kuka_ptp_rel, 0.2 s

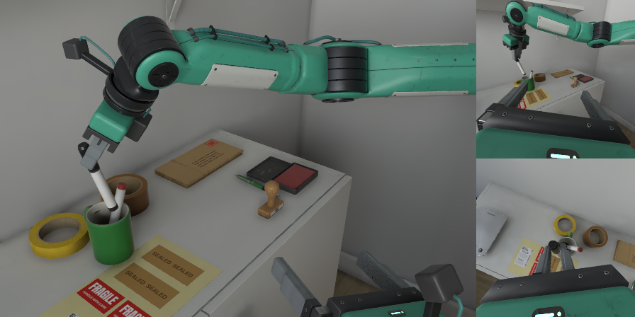R joints 87 9 -63 45 40 -86 40, 894 -177 247, 51 -25 -82, -24 -96 14, 19. L joints 37 39 -33 109 108 -43 120, 599 81 225, 27 -96 -7, -94 -24 -23, 110. Torso joints 579. Camera 753 445 582, -12 -86 -49, -99 13 1

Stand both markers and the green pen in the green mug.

R: PTP_REL {A1 0.37, A2 -0.63, A3 0.16, A4 -3.12, A5 -0.05, A6 1.99, A7 -1.85}
R: GRIP(0.0)
